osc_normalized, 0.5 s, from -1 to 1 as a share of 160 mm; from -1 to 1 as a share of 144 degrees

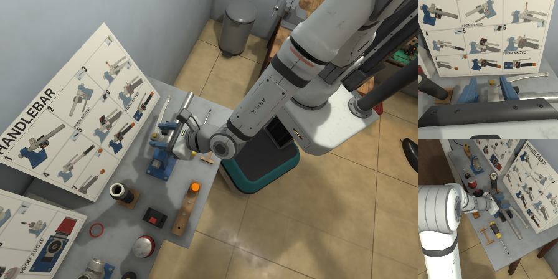R 609 -77 142, 52 -63 -57, -78 -63 -2, 48. Camera 685 174 745, -30 -26 -92, -85 52 13

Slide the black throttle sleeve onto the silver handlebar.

[0.412, 0.507, 0.050, -0.012, -0.006, 0.085, -0.06]
